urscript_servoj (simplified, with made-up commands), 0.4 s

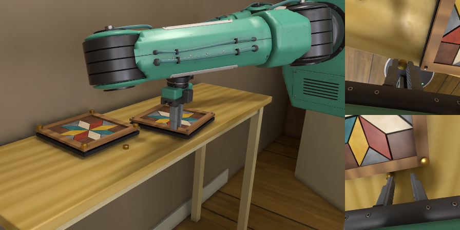R joints 92 15 -106 85 93 -74 -31, 613 -8 927, 1 0 -100, 98 18 1, 32. L joints 77 60 -92 132 -104 85 83, 414 244 929, 1 0 -100, 19 -98 0, 17. Torso joints 665. Base. Camera -171 976 1280, 60 -73 -33, -76 -64 4
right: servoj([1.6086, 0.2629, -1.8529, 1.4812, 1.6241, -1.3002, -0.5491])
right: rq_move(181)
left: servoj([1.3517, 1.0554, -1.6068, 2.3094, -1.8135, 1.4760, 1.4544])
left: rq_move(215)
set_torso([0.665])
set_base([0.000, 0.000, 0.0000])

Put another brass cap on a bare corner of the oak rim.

right: servoj([1.6058, 0.3321, -1.8731, 1.6132, 1.5920, -1.2796, -0.4622])
left: servoj([1.3578, 0.8931, -1.5954, 2.3037, -1.8066, 1.5203, 1.6181])
left: rq_move(255)
set_base([0.000, 0.000, 0.0002])
